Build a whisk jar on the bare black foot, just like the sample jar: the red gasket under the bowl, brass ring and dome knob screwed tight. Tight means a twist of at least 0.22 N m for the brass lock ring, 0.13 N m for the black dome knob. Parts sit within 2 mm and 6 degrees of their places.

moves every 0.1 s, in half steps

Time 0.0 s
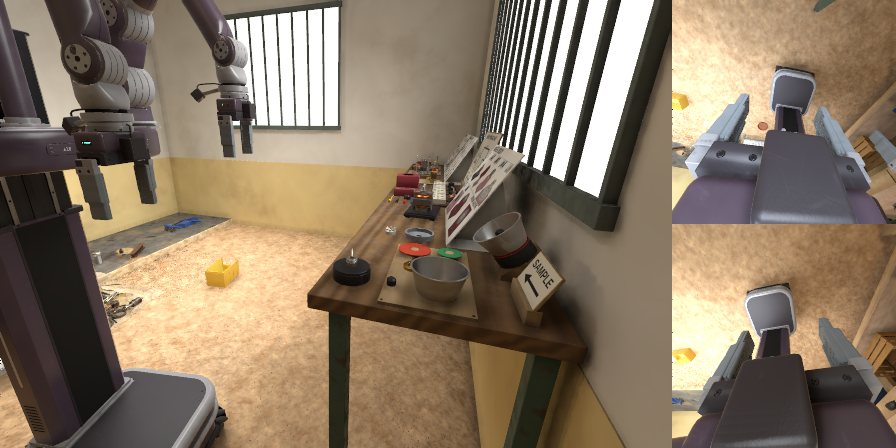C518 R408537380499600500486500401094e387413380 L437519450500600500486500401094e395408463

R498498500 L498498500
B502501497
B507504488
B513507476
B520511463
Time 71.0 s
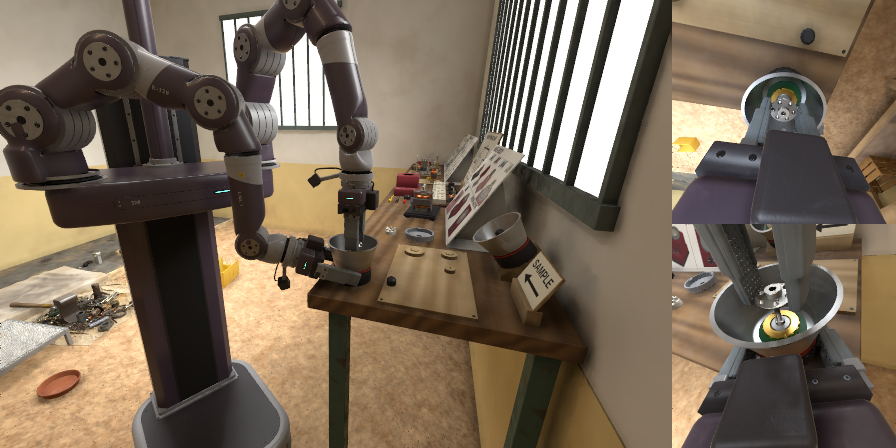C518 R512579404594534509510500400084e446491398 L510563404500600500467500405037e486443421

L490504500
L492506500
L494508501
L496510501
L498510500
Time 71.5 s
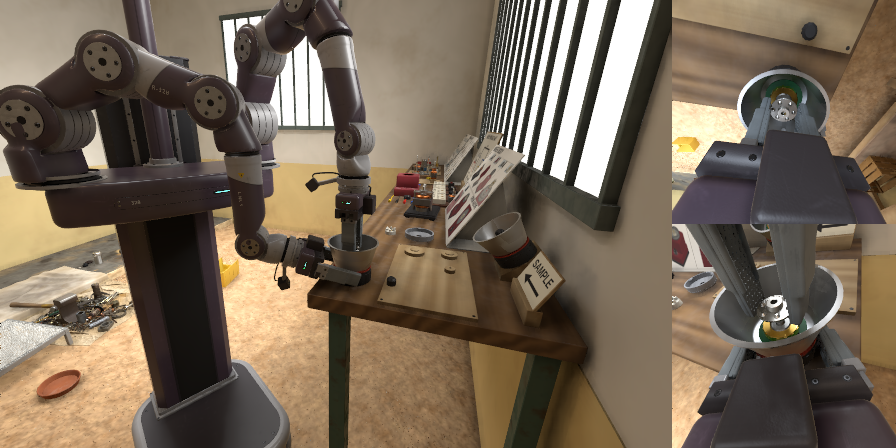C518 R512579404594534509510500400084e446491398 L509566404500600500467500405037e487444420

L500508500
L496510501
L496510499
L496510499
L496508501
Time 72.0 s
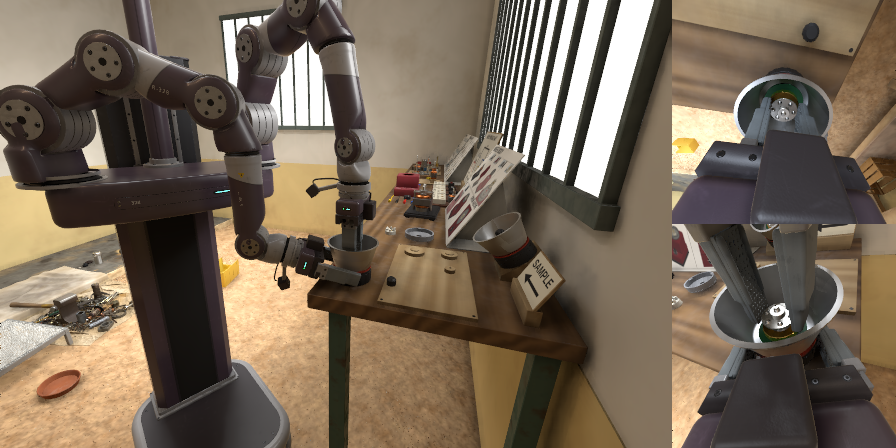C518 R512579404594534509510500400084e446491398 L510569404500600501468501405037e489447419

L496508501498502500500
L496510501
hold
R498498500 L498498500
hold
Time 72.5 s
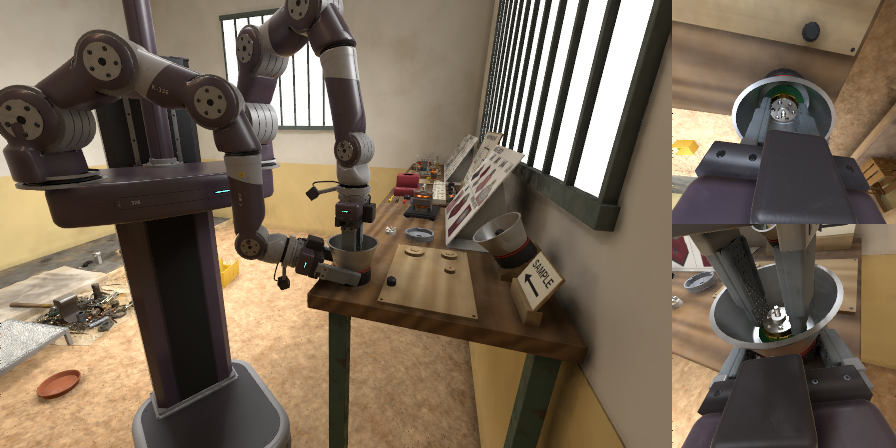C518 R512579404594534509510500400084e446491398 L510570404500600500467500406037e490448419

hold
hold
hold
hold
L498498502500500500514
L498498502500500500507
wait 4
L496496499
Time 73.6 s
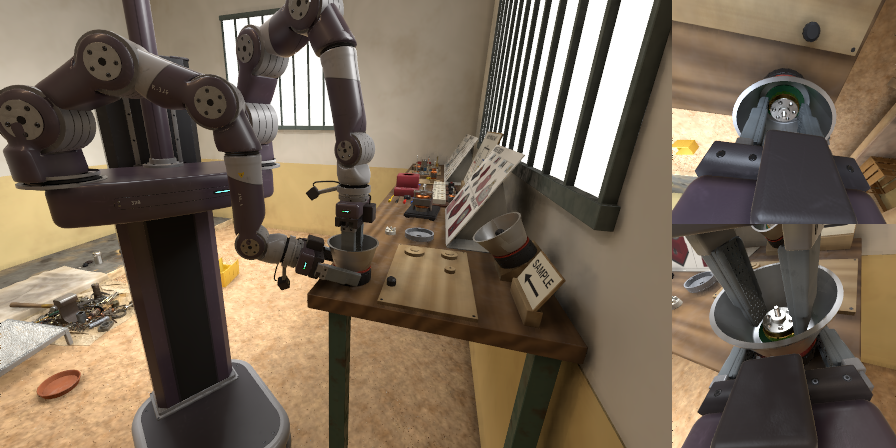C518 R512579404594534509510500400084e446491398 L510570405500600500467500406044e490448419

L498480498
L503456496500500500503
L521440488
L546438474500500500490
L569460460
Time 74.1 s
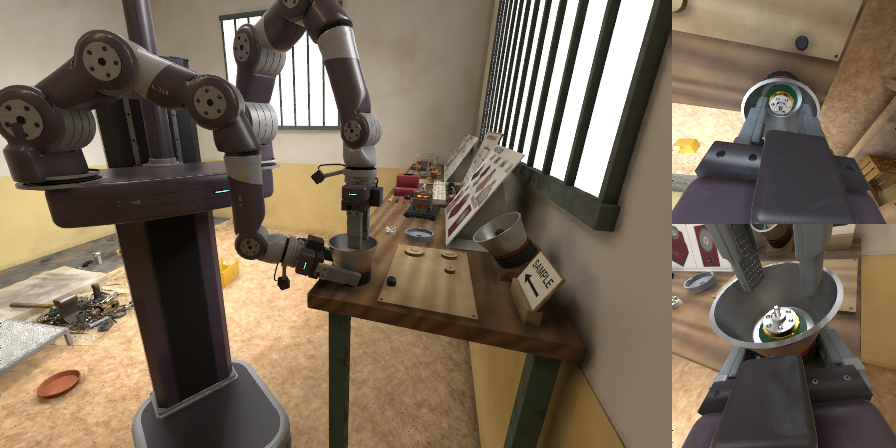C518 R512579404594534509510500400084e446491398 L514560402500600499467499406045e486442422

L582492453502500500489
L571532457
L551566469
L525576484
L507564495
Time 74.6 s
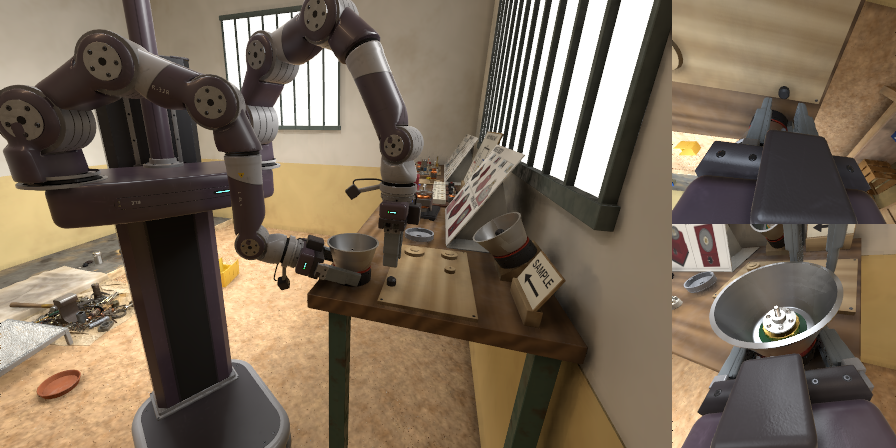C518 R512579404594534509510500400084e446491398 L530569393499600501467500406034e498455415

L498540500
hold
hold
hold
L498502502
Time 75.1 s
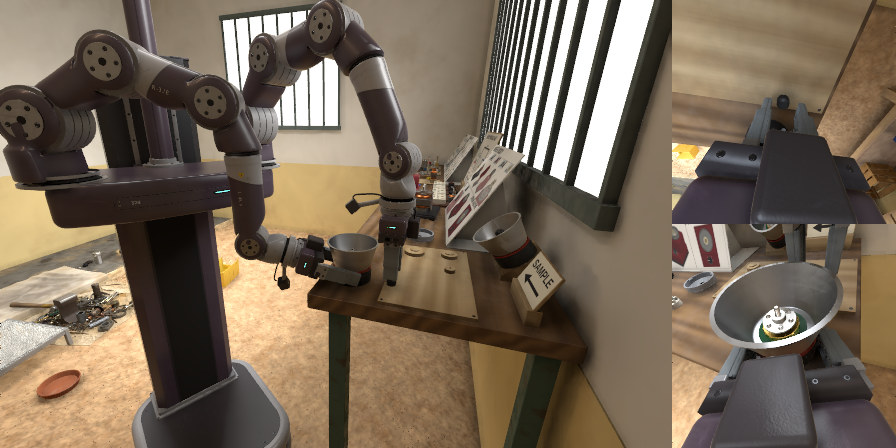C518 R512579404594534509510500400084e446491398 L530574392500600500467500406034e499458414

L498506502
L498508502
L498508502
L498508502
L498510502
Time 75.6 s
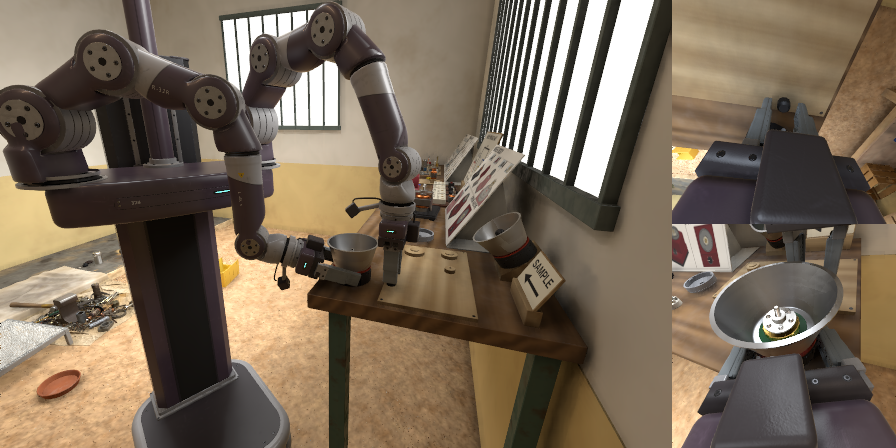C518 R512579404594534509510500400084e446491398 L530576393500600500467500406034e500460413

L498510500
L498508500
L498508500
L498508500
L498508500
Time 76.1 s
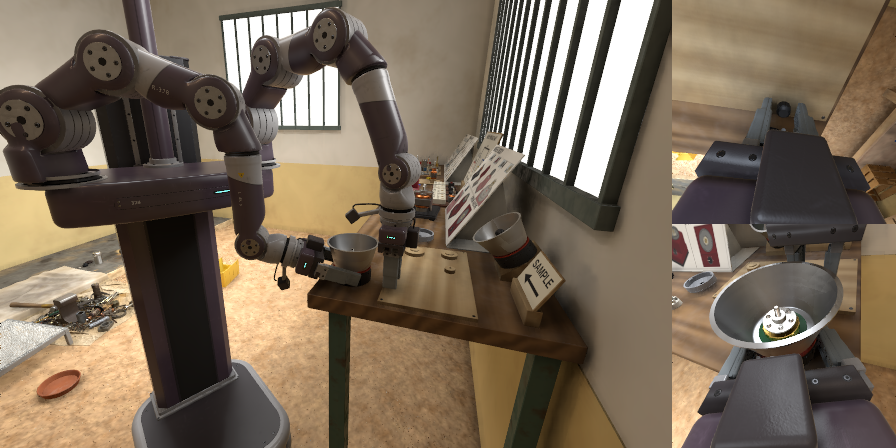C518 R512579404594534509510500400084e446491398 L530579393500600500467500406034e501462413

L498508502
L498508502
L498498500
hold
hold
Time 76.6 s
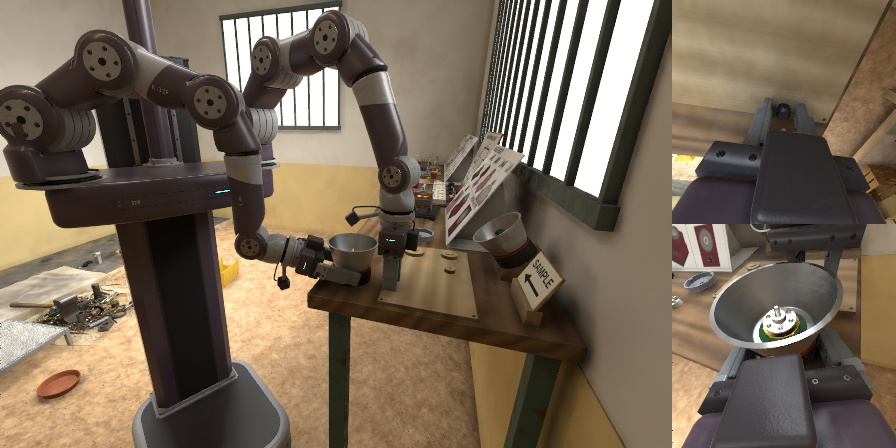C518 R511579404594534509510500400084e446491398 L530580393500600500467500406034e502463413

hold
hold
hold
L498498502500500500466
hold
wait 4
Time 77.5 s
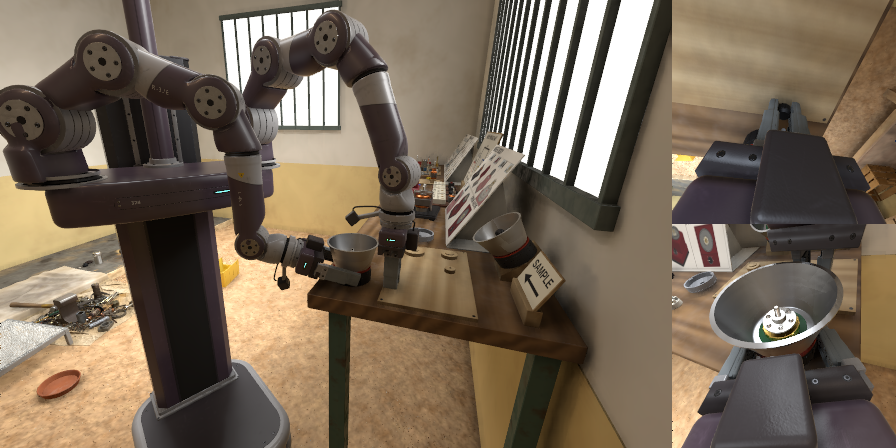C518 R512579404594534509510500400084e446491398 L530580393500600500467500406018e502463413

L498476500500488498500
L498456500500470498500
L498444500500440500500
L498444500500414500500
L493444503500400500500
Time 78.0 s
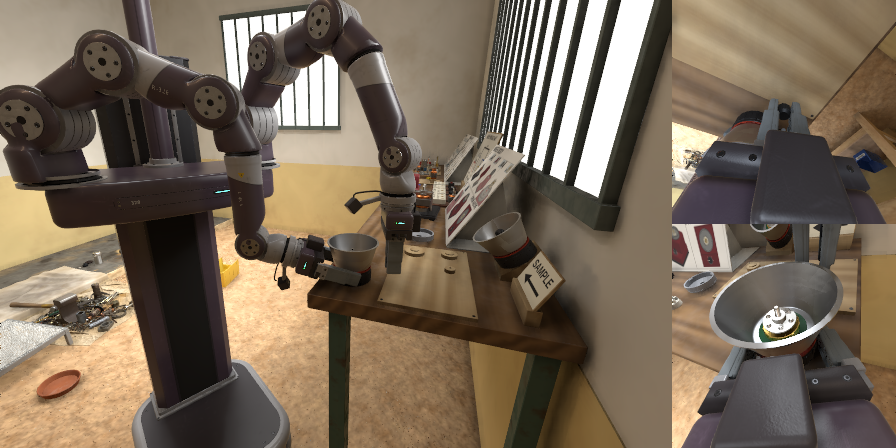C518 R512579404594534509510500400084e446491398 L530570393500600500506500400018e498456415

L489444504500398500500
L482448509500396500500
L473454515500396500500
L461466521500396500500
L455478524500396500500
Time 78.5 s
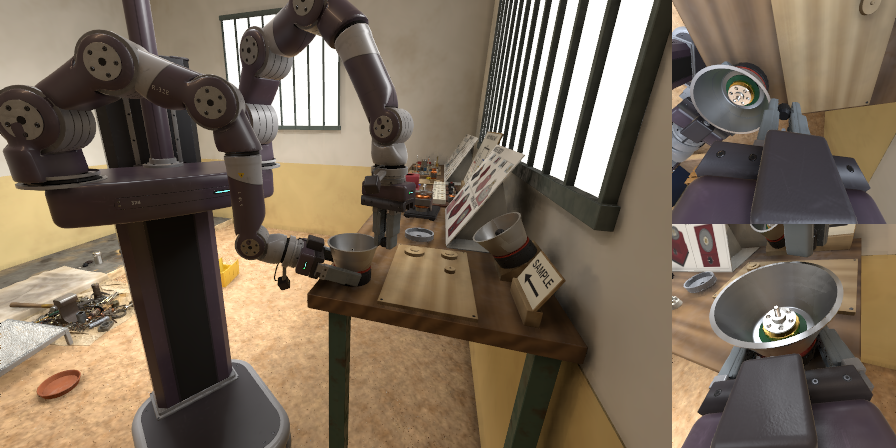C518 R512579404594534509510500400084e446491398 L525559396500600500584500445018e491445419

L450490525500396500500
L448498527500396500500
L450506527500396500500
L452514526500398500500
L464524518500416500500
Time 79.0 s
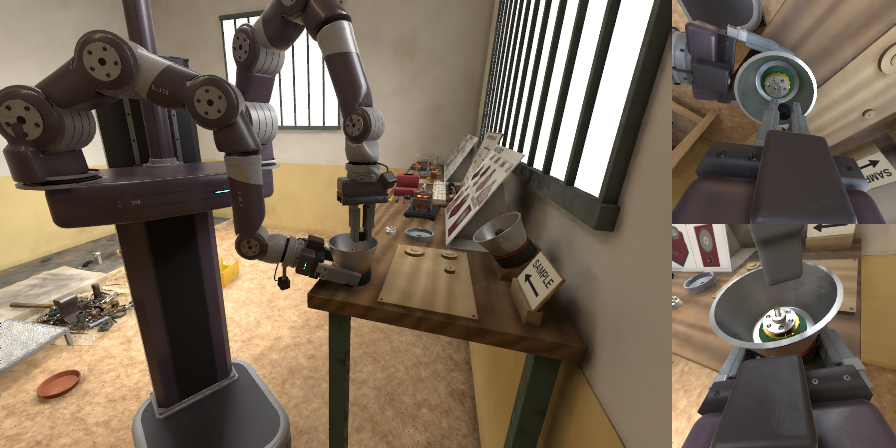C518 R512579404594534509510500400084e446491398 L513559403500600500594500534018e485441423

L475530512500436500500
L487520506500464502500
L493506503500486500500
hold
hold
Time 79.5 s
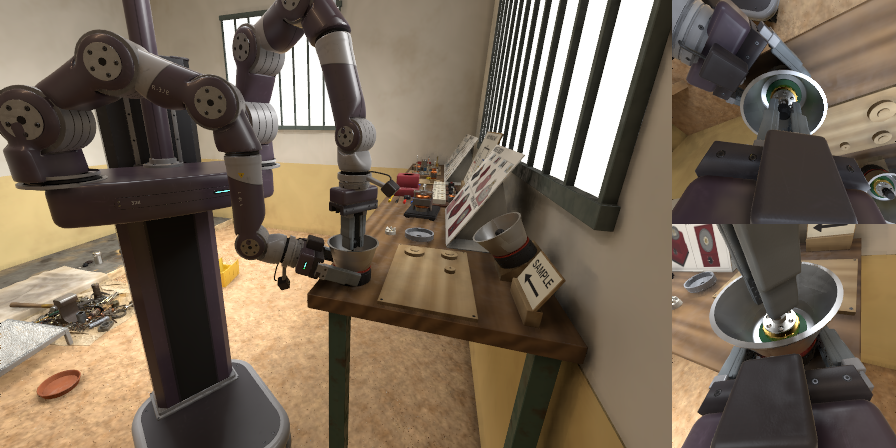C518 R512579404594534509510500400084e446491398 L510564404500600500579500561018e486443422

L498498500500502500500
L498500500500508500500
L498500500500516500500
L498500500500526500500
L498498500500536500500
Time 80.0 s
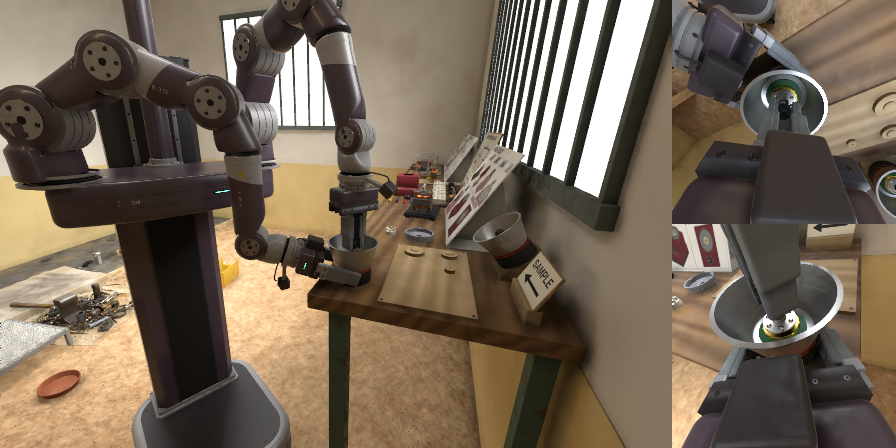C518 R512579404594534509510500400084e446491398 L510564404500600500584500555018e486444421

L496500499500550500500
L496500501500564500500
L498500502500584500500
L498498500498600500500
L498498500500610500500
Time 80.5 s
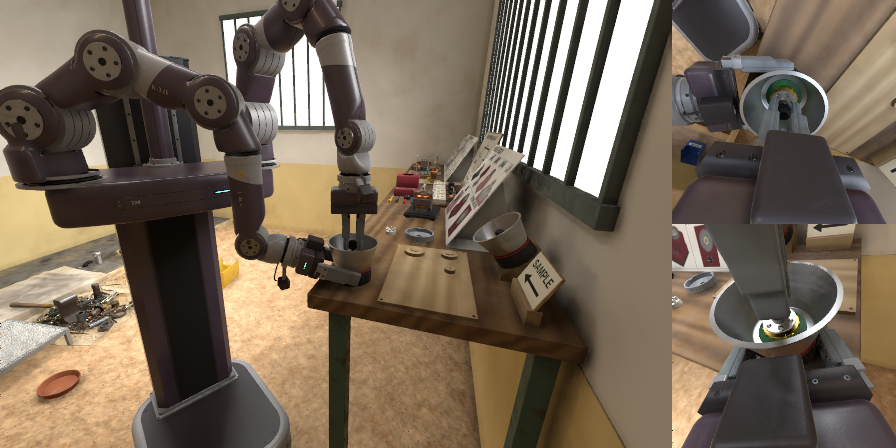C518 R512579404594534509510500400084e446491398 L510564404500600500599500490018e486444421

L498500502500614500500
L498500500500614500500
L498500500500612500500
L498500500500614500500
L498500502500612500500
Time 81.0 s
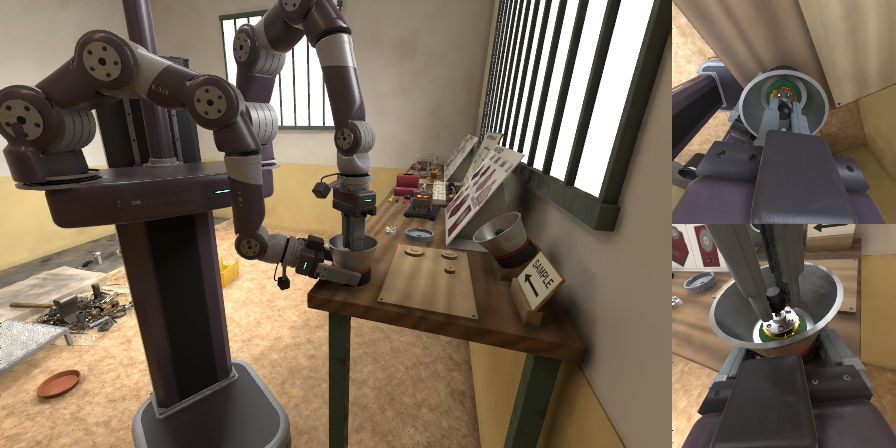C518 R512579404594534509510500400084e446491398 L510565404500600500543500410018e486444421

L498500502500612500500
L496500499500614500500
L496500499502614500500
L498500500502614500500
L498502500500612500500
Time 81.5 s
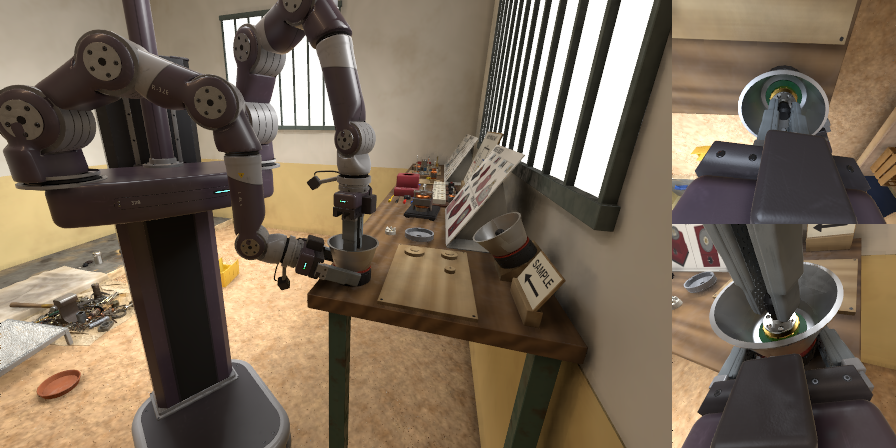C518 R512579404594534509510500400084e446491398 L510565404500600500446500416018e487444421

L498504500500612500500
L498504502500614500500
L498502502500614500500
L498502500500612500500
L498502500500614500500
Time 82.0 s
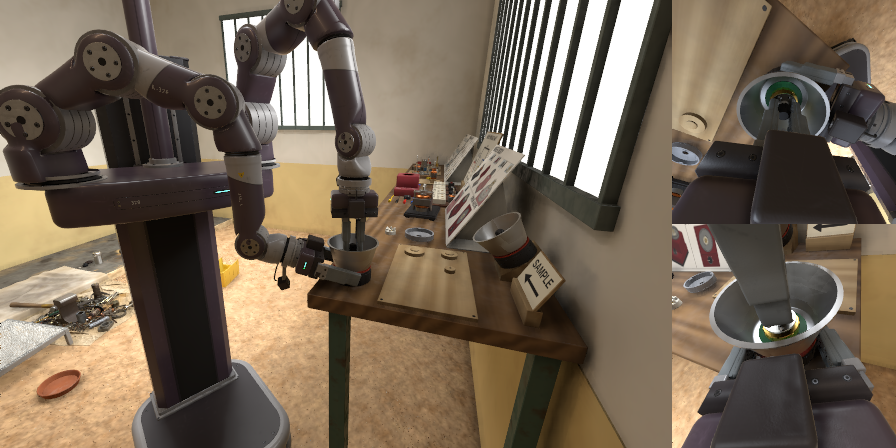C518 R512579404594534509510500400084e446491398 L510566404500600500400500502018e488445420

L498504500500614500500
L498504500500614500500
L498504500500614500500
L498504500500612500500
L498502500500612500500
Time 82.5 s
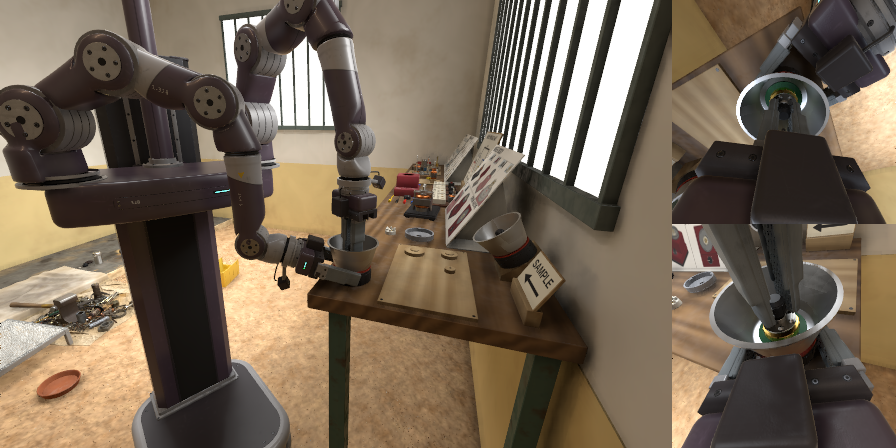C518 R512579404594534509510500400084e446491398 L510566404500600500449500586018e488445420

L498504500500614500500
L498504500500614500500
L498504500500606500500
L498504500500568500500
hold
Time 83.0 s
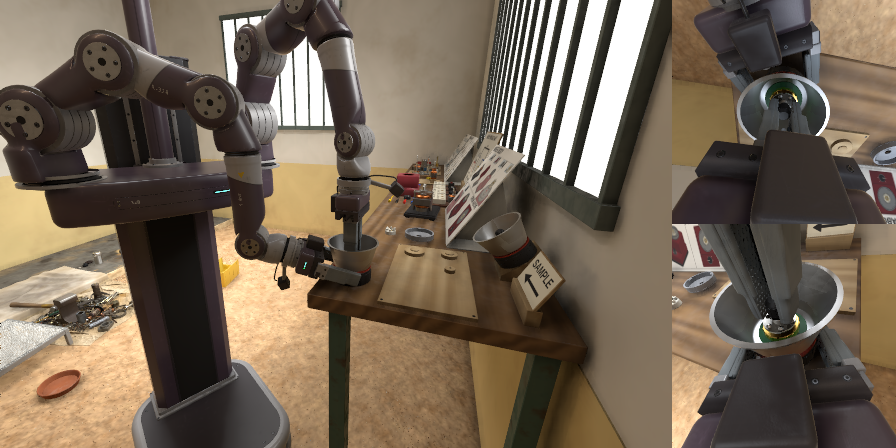C518 R512579404594534509510500400084e446491398 L510566404500600500536500593018e488445420

hold
hold
L498500500500496500515
L498500500500484500510
L498500500500448500500
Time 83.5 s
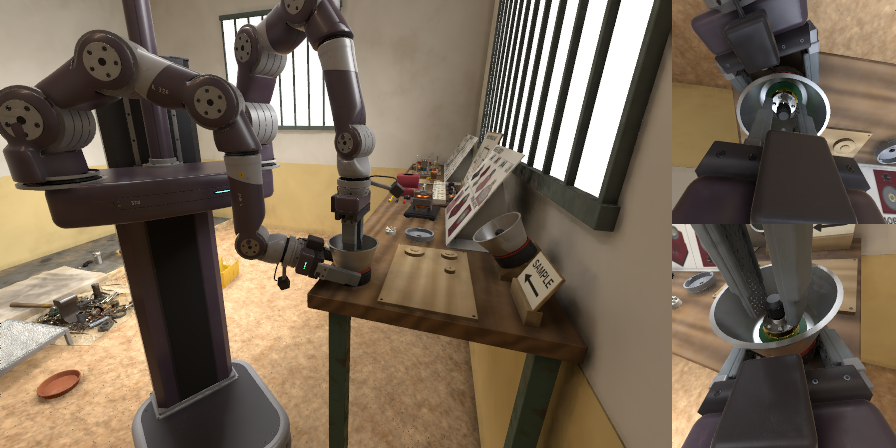C518 R512579404594534509510500400084e446491398 L510567404500600500533500594028e488445420

L496498499500410500500
L496496499500390500500
L498496500500386500500
L498496502500386500500
L498498502500386500500
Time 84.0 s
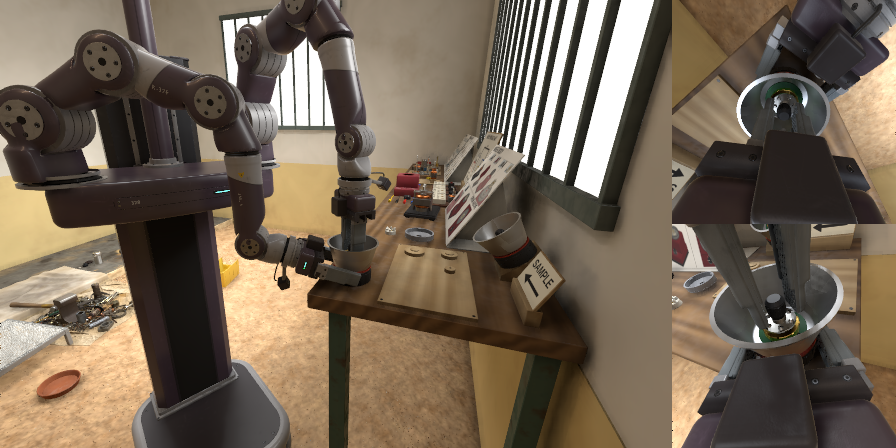C518 R512579404594534509510500400084e446491398 L510566404500600500445500584028e488445420

L498498500500386500500
L498498500500386500500
L498498500500386500500
L496498501500386500500
L496498499500386500500
